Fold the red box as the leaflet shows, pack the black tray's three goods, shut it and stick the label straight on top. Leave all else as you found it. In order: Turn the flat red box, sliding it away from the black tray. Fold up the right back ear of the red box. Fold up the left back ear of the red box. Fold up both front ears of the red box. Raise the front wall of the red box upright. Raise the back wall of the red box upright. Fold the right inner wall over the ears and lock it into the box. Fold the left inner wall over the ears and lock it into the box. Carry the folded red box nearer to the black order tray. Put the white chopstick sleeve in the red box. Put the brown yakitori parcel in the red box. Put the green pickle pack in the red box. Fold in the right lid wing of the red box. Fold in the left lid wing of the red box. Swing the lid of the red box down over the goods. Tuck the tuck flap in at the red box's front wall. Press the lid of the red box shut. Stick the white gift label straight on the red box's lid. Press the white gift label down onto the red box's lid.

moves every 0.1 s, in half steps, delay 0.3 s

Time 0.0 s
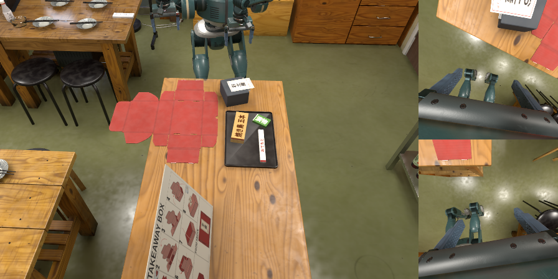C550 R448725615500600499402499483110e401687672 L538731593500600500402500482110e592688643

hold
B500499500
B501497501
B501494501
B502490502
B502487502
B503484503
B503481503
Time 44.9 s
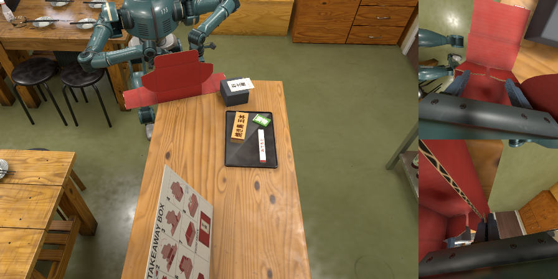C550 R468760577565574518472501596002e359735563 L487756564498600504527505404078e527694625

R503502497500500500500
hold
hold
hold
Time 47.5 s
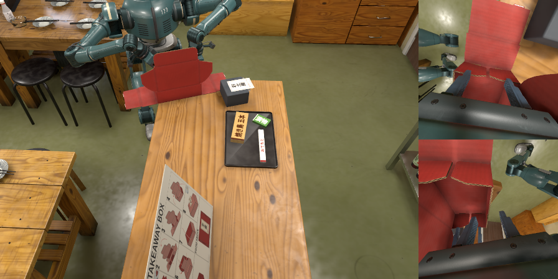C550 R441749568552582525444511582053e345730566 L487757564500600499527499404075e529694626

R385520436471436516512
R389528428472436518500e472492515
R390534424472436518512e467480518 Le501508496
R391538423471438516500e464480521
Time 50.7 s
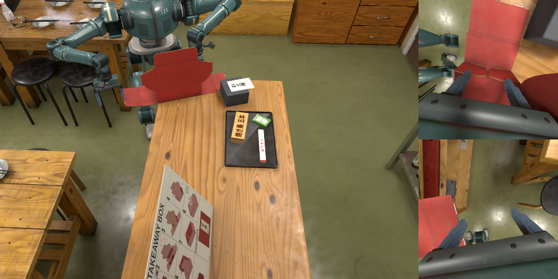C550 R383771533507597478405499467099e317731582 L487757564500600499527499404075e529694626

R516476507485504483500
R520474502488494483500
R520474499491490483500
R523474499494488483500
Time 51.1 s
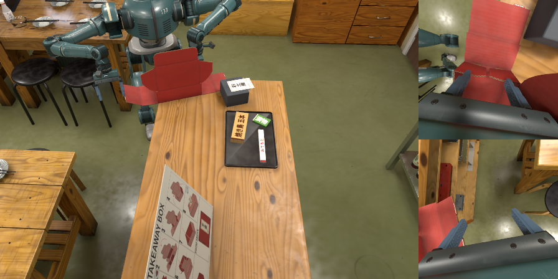C550 R385766534513591461403504476099e312731587 L487757564500600499527499404075e529694626

R527472501498488484500
R531472502501488484500
R534472502502486483500
R535476503505486483500
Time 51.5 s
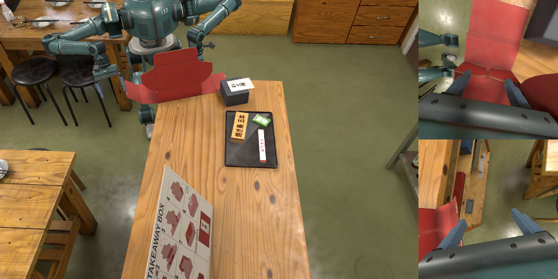C550 R388760535525586456405513471100e309730590 L487757564500600499527499404075e529694626

R540482504505486483500
R547488506504486484500
R550494506504486484500e514498485
R547494506505486486500
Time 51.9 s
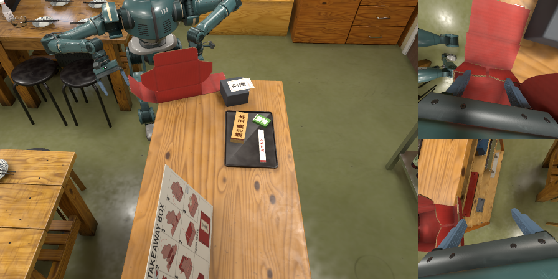C550 R395754535539583460410525463100e309730590 L487757564500600499527499404075e529694626

R530496503
R514502500501496496500
hold
hold
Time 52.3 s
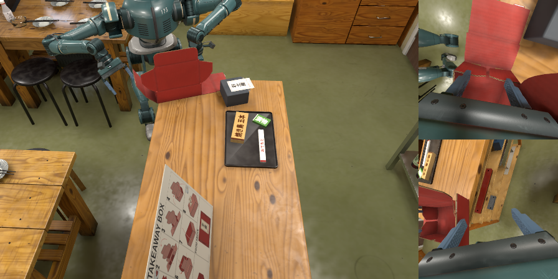C550 R404752537552579467418536456100e312730587 L487757564500600499527499404075e529694626

R501500499
hold
R524502503501496493500
R564506511505488480500
R593512518509484473500
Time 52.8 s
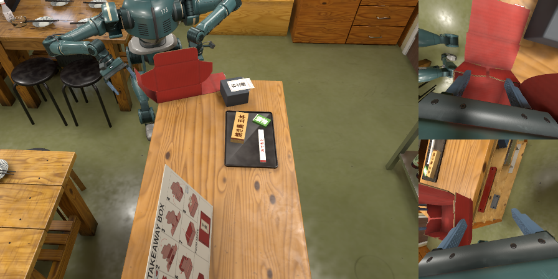C550 R406752537554578469419538455100e312730587 L487757564500600499527499404075e529694626

R600518520509482470500
R591518520508486477493
R578516522
R564512519500498500493e540500469
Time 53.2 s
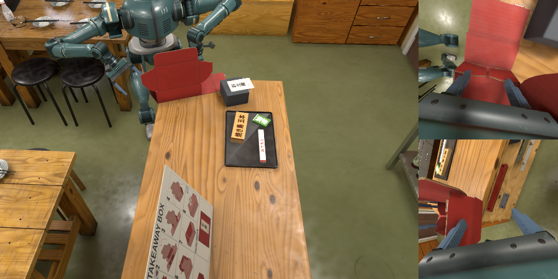C550 R416753539565572475428548451100e316733583 L487757564500600499527499404075e529694626

R554506518499500501493
R540502527499504507493
R527498547495510514493
R518506548492512523500
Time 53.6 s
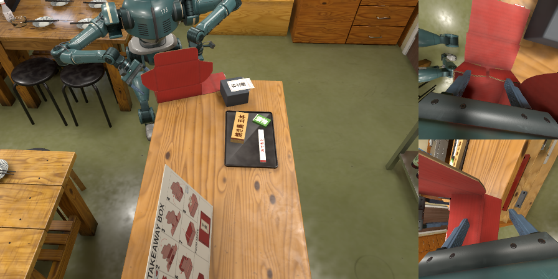C550 R433755543573566482436557448088e324737577 L487757564500600499527499404075e529694626

R512522525492516529500
R507534498492518531493
R505536483491520533500
R502532477490520534493
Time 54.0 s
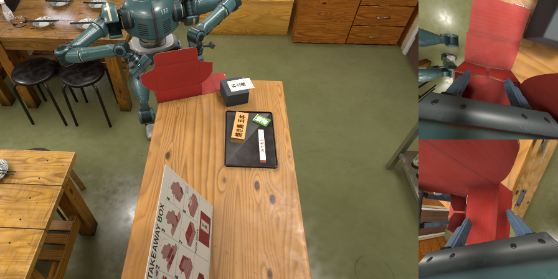C550 R439755551566571476429549450078e330734573 L487757564500600499527499404075e529694626

R501530476490518534500
R496526475491518533493
R494524475491520533500
R489518476491518530493
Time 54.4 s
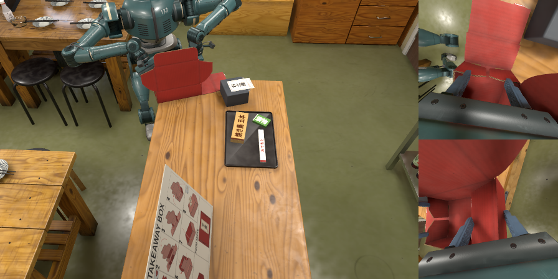C550 R440762550544582463413528459064e342730567 L487757564500600499527499404075e529694626

R489514479494514524500
R488510483495508514493
R486504489499502504500
R487502493501500499493
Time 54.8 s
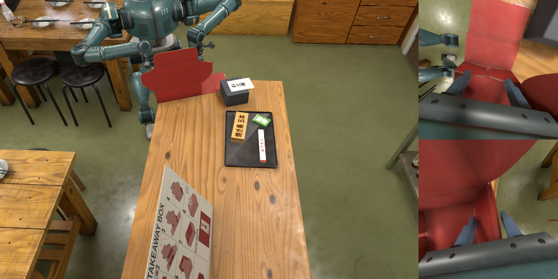C550 R439766545520586454405505470051e354727564 L487757564500600499527499404075e529694626

hold
R497502497500500500493
hold
R494502495499500501493
